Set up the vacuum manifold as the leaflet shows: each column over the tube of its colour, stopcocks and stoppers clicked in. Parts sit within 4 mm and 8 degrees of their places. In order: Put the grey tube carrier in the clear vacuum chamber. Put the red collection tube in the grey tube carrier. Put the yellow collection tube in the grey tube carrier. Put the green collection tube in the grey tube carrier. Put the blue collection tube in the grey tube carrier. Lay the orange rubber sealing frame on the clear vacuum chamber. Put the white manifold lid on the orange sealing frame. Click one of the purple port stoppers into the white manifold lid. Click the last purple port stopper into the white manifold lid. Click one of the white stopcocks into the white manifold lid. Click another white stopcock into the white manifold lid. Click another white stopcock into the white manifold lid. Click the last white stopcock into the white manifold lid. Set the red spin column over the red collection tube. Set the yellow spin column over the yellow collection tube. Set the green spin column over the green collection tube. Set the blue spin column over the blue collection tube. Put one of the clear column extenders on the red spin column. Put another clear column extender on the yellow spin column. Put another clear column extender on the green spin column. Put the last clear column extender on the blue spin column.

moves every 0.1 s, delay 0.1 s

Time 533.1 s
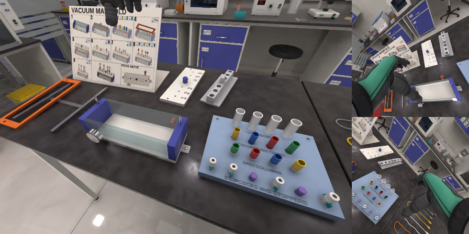C544 R571509292501600500508500600096t515488623i521606624m504606625r487607622l472604602e619522239 L476511324500600499492499400096t515512623i521394624m504394625r487393622l472396602e409516286 E505527

hold
R500501500 L500498499
Re502497493 L500493499e500495498
R500501500e503493488 L500488498e501490497
Re504489484 L500484497501500500500e501486495
Re504488482 L500484498e501486495
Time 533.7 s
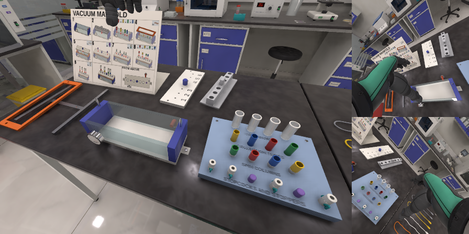C543 R571512294501600500508500600096t515488623i521606624m504606625r487607622l472604602e620523238 L476510325500600500492500400096t515512623i521394624m504394625r487393622l472396602e409516287 E505527

R500500500e504485479 L500480499e502482494
Re504484478 L500481500e503483495
Re504483479 L500481500e503483495
R500500500e503484481 L500483501e503485496
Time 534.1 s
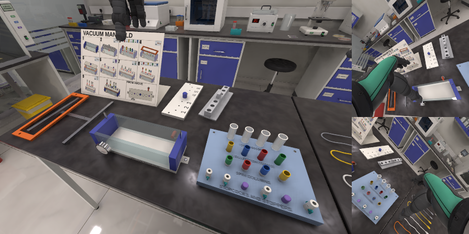C540 R571523299501600500508500600096t515488623i521606624m504606625r487607622l472604602e622529236 L476514329500600500491500400096t515512623i521394624m504394625r487393622l472396602e411520290 E505527

Re502486484 L500485501e502487496
R500499500e502489488 L500489502e502490497
Re501491491 L500492502
L500498501499500500500
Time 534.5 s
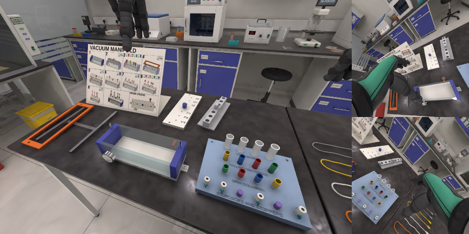C538 R572531303501600500508500600096t515488623i521606624m504606625r487607622l472604602e623531233 L477516334500600500491500400096t515512623i521394624m504394625r487393622l472396602e412523293 E505527

hold
hold
hold
hold
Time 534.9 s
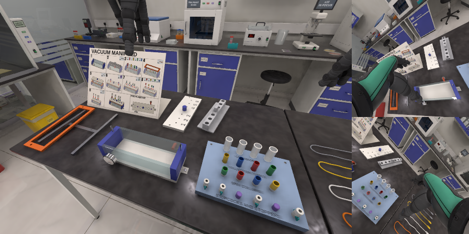C538 R572533303501600500508500600096t515488623i521606624m504606625r487607622l472604602e623532233 L477517335500600499491499400096t515512623i521394624m504394625r487393622l472396602e412524293 E505527

hold
hold
Ri501500500r500487501l500497502 L500499500
Ri502500500m501500500r500460494l502476507
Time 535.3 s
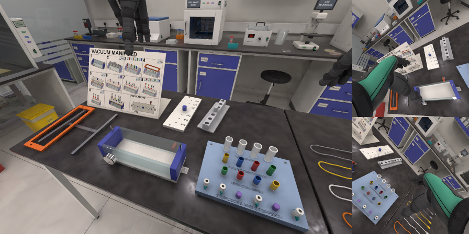C538 R572533303501600500508500600096t515488623i521606624m504606625r487607622l472604602e623532233 L477517335500600499491499400096t515512623i521394624m504394625r487393622l472396602e412524293 E505527

Ri502500500m502500500r502440468l506444494
Rm502500500r503451451l507440465
Rr503478455l504464454
Rl501493468
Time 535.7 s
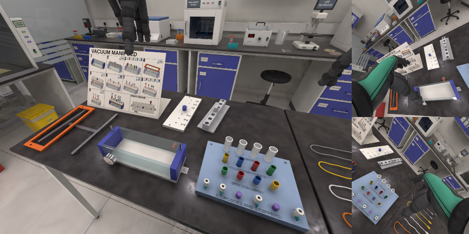C538 R572533303501600500508500600096t515488623i523605624m506606625r489544591l477547595e623532233 L477517335500600499491499400096t515512623i521394624m504394625r487393622l472396602e412523293 E505527

Rl500501487
Rt500501500i500497501m500499500r500500497l501501495
Rt500506501i500490501m500493500 L494501493e491500496
Rt500511501i500486501m500488500 L487504484e478495488
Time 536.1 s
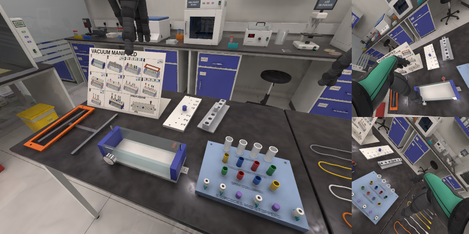C538 R572533303501600500508500600096t515488623i523605624m506606625r490540567l478539562e623532233 L477517335500600499491499400096t515512623i521394624m504394625r487393622l472396602e412523293 E505527

Rt500515501i501488500m500488500 L478507473501500500500e465493479
Rt500513500i501489500m500488500 L471508466e456491470
Rt500512500i500489500m500488500 L468510462e454491462
Rt500513500i500489500m500488500 L468510461e455490456
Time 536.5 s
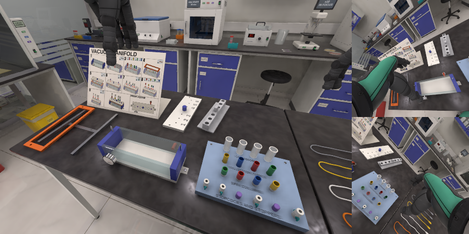C538 R572533303501600500508500600071t515504624i524588626m506592625r490540566l479539560e623532233 L469520326499600501491501400096t515512623i521394624m504394625r487393622l472396602e400521285 E505527

Rt500513500i500489500m500488500 L469510461e459494454
Rt500511500i500488500m500488500 L469511462
Rt500509500i500494500m500489500 L473509467
Rt500502500i500495500m500495500 L479507474
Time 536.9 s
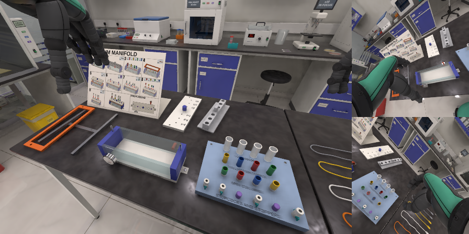C538 R572533303501600500508500600041t515519624i524573626m506576625r490540566l479539560e623532233 L456524310500600501492501400096t515512623i521394624m504394625r487393622l472396602e383520268 E505527

Rt500503500m500496500 L487504485
Rt500501500m500499500 L494501494500500500500
Rt501512497i499493498m500494498r500500498l500500498
Rt500502500i500500499m500499500r499500500l500500499
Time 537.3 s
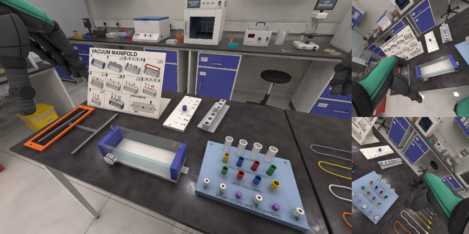C538 R572533303501600500508500600031t515523625i524569626m506569625r490540566l479539560e623532233 L450527303500600501491501400096t515512623i521394624m504394625r487393622l472396602e377523260 E505527

Ri500501500r500500501
Rr500500501l500500501
hold
L500499500
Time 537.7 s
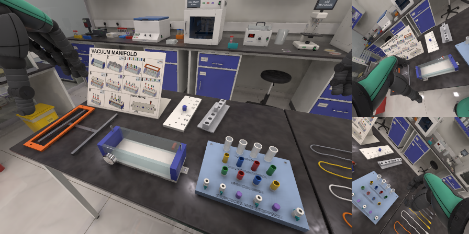C538 R572533303501600500508500600028t515525624i524568625m506568625r490540566l479539560e623532233 L450526303500600501491501400096t515512623i521394624m504394625r487393622l472396602e377523260 E505527

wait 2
L500499499
R499500500
R495502501499499503500
R488504502498498507500
R481507504496497511500
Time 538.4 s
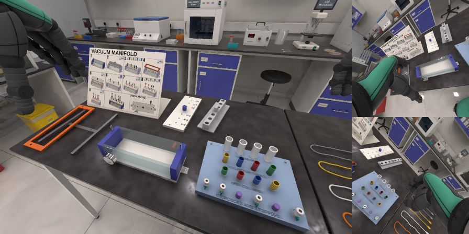C538 R571533304500600499507501600028t515525624i524568625m506568625r490540566l479539560e623532233 L450526303500600501491501400096t515512623i521394624m504394625r487393622l472396602e377523261 E505527

R474509505495496516500
R466510505493495521500e499502505
R460508505491495526500e499501505
R454506505488497530500e498501508
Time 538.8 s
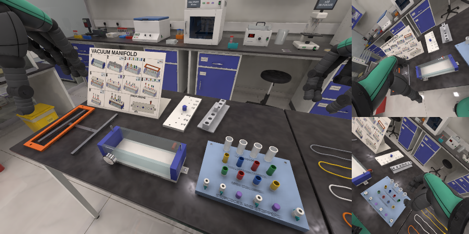C538 R560537305479597492501509600028t515525624i524568625m506568625r490540566l479539560e623533235 L450526303500600501491501400096t515512623i521394624m504394625r487393622l472396602e377523261 E505527

R451501505485499535500e498504509
R449495506481501540500e497506511
R451489510477505544500e497507511
R456482516473509547500e497507510
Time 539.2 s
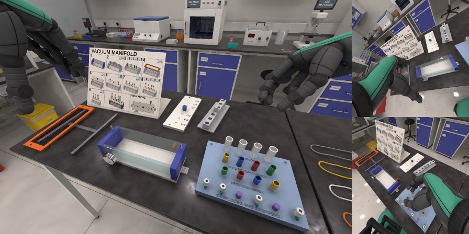C538 R539536306438574472490527596028t515525624i524568625m506568625r490540566l479539560e622534239 L450526303500600501491501400096t515512623i521394624m504394625r487393622l472396602e378523261 E505527

R465477525469513549500e497509510
R476475538465517550500e497510510
R490479552460522551500e495512512
R504487566456525550500e495512512
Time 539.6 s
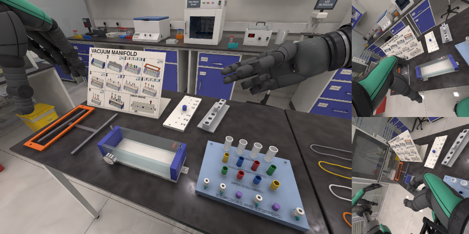C538 R522525316405506469476554581028t515525625i524568625m506568625r490540566l479539560e620537244 L450526303500600501491501400096t515512623i521394624m504394625r487393622l472396602e378523261 E505527

R519500577452528549500e494512513
R532515585450531548500e492511516
R543528588450533546500e491511516
R549541584451533544500e488511520
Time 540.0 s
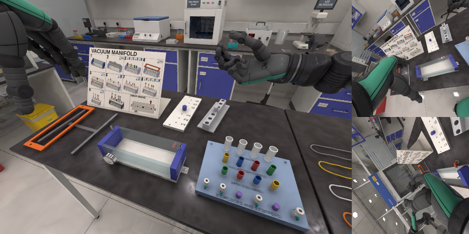C538 R529520347424439523455574549028t515525625i524568625m506568625r490540566l479539560e617542250 L450526303500600501491501400096t515512623i521394624m504394625r487393622l472396602e377523261 E505527

R551548577452533543500
R547552567454532542500
R541550555456531541500e481505526
R531548543459529540500e478504527
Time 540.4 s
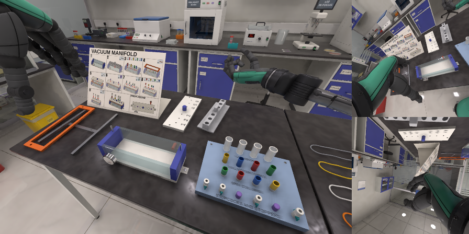C538 R550539382487449585428564527028t515525625i524568625m506568625r490540566l479539560e611546259 L450526303500600501491501400096t515512623i521394624m504394625r487393622l472396602e377523261 E505527

R519545531461527539500
R508541521463525538500
R497537512465522536500
R489532504467519533500
